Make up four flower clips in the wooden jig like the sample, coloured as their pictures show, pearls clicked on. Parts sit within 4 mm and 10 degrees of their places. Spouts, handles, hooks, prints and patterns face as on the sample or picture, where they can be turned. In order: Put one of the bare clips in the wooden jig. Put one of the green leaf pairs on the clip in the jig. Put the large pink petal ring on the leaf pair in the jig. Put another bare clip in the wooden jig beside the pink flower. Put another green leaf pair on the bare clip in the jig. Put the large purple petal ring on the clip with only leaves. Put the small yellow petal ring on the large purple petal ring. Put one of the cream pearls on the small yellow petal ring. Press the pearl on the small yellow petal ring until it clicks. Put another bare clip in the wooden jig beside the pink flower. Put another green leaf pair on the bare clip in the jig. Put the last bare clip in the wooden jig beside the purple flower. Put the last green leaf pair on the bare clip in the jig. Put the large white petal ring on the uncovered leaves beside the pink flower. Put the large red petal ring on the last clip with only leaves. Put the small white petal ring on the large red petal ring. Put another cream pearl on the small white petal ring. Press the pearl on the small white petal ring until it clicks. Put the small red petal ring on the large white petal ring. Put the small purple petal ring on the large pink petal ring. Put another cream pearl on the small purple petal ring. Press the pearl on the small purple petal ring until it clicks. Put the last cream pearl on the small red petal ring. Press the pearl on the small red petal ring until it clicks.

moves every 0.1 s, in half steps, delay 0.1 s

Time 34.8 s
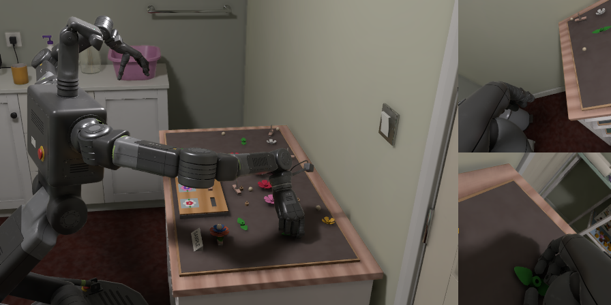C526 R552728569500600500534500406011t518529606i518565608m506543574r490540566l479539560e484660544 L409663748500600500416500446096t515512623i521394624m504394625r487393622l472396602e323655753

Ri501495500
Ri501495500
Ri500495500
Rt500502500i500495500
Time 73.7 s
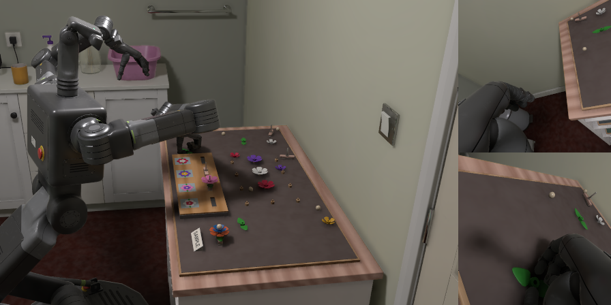C526 R465728704500600500572500569007t517532607i518563608m506543574r490540566l479539560e484655620 L408663748500600500416500446096t515512623i521394624m504394625r487393622l472396602e323655753

Rt500502500i501495500
Ri501495500
Rt500498499i500499499
Rt500501498i500498498m500500498r500500498l500500498
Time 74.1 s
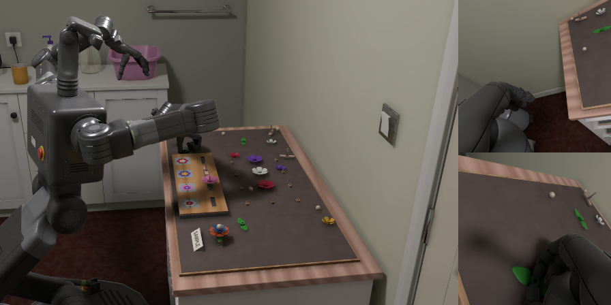C526 R465728704500600500572500569003t517533607i519559608m506543574r490540566l479539560e484655620 L408663748500600500416500446096t515512623i521394624m504394625r487393622l472396602e323655753

Rt501502498i500498498m500500497r500500497
Rt501504499i501497499m500500497r500500497l501500497
R500498498m500500497r500500497
Ri500497499m500500497r500500497l501501498
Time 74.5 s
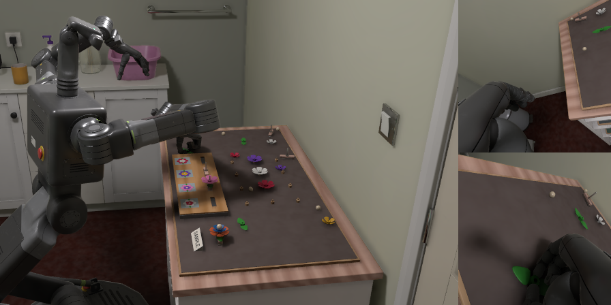C526 R465728704500600500572500569003t518533606i519558607m506543571r490540563l479539557e484655620 L408663748500600500416500446096t515512623i521394624m504394625r487393622l472396602e322655753

Rt500501500i500498500m500500497l500500498
Rm500501498r500501498l500501498
R500492498
R500480498i500498499r500501500
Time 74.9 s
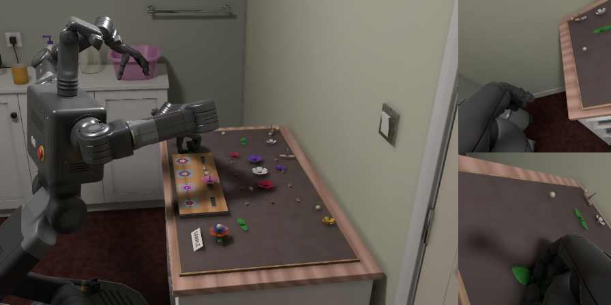C526 R465728704500600500572500569003t518533606i519558608m506544567r490540560l479540554e484655620 L408663748500600500416500446096t515512623i521394624m504394625r487393622l472396602e322655753

R500460498502502500500
R499440496502508500500
R503422487500516500500
R509410471500522502500
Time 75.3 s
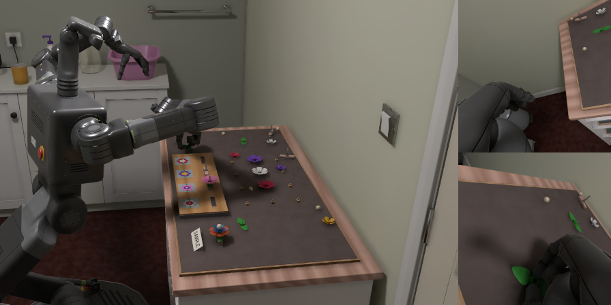C526 R465719704500600501574499567003t518533606i518558608m506544567r490541560l479541554e483649619 L409663748500600500416500446096t515512623i521394624m504394625r487393622l472396602e322655753

R520414448500528502500
R530434421500530500500
R538460402498532500500
R542480395500530500500t500503499i501496499
